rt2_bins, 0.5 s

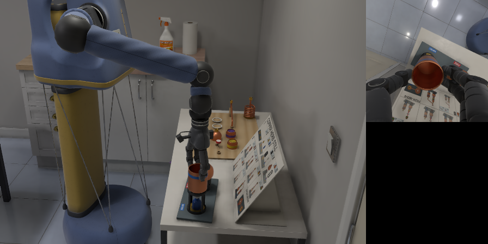R 749 -613 191, 0 1 -100, -57 82 0, 63, tips 0 -43 176, 15 43 178, -15 42 178. Base. Camera 1086 -1845 994, -28 86 -43, 95 32 2

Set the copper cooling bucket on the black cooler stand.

0 128 128 123 128 128 128 174 128 126 129 128 129 128 128 130 128 128 128 128
